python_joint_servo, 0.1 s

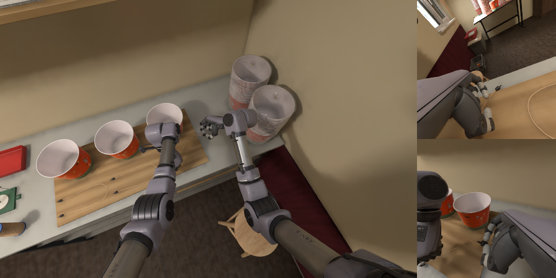R joints 21 -7 89 29 -83 3, 554 -82 162, -25 53 -81, 96 26 -12, 0, tips 14 36 109, 22 54 109, 5 45 62, -12 43 56, -28 40 51. L joints 39 -16 39 2 -106 -141, 483 109 45, 8 13 -99, 91 40 12, 9, tips 15 -29 109, 22 -64 110, 5 -43 75, -11 -40 66, -27 -38 60. Torso joints 588. Base. Camera 219 -15 859, 41 -10 -91, -24 -97 0
right.servo_j([0.368, -0.128, 1.547, 0.498, -1.453, 0.058])
right.gripper.move(0.000)
right.move_thumb(0.014, 0.036, 0.109)
right.move_index(0.022, 0.054, 0.109)
right.move_middle(0.005, 0.045, 0.062)
right.move_ring(-0.012, 0.043, 0.056)
right.move_little(-0.028, 0.040, 0.051)
left.servo_j([0.674, -0.286, 0.685, 0.028, -1.846, -2.454])
left.gripper.move(0.009)
left.move_thumb(0.015, -0.029, 0.109)
left.move_index(0.022, -0.064, 0.110)
left.move_middle(0.005, -0.043, 0.075)
left.move_ring(-0.011, -0.040, 0.066)
left.move_little(-0.027, -0.038, 0.060)
torso.move(0.588)
base.move(0.000, 0.000, 0.000)

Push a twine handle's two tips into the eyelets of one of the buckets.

right.move_thumb(0.020, 0.061, 0.093)
right.move_index(0.020, 0.032, 0.090)
left.gripper.move(0.010)
left.move_ring(-0.011, -0.040, 0.065)
